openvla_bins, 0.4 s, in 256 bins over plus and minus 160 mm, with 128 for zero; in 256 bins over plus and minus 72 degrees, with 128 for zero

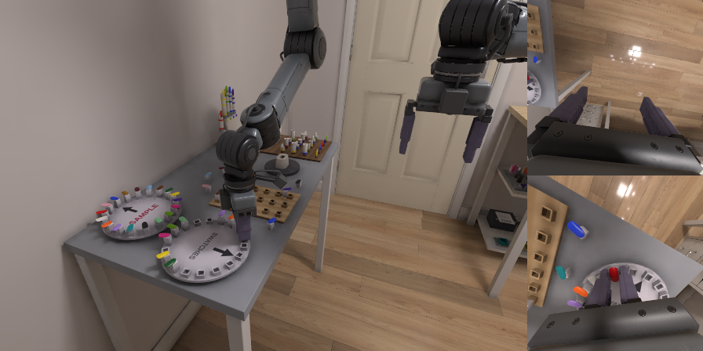R -48 131 682, 2 88 47, 24 45 -86, 19. L 312 -47 527, 2 88 47, 92 17 -36, 94. Base. Camera 477, -2 -88 -47

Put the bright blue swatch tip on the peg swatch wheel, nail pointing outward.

128 120 125 128 128 128 52 128 128 128 128 128 128 255 128 128 128
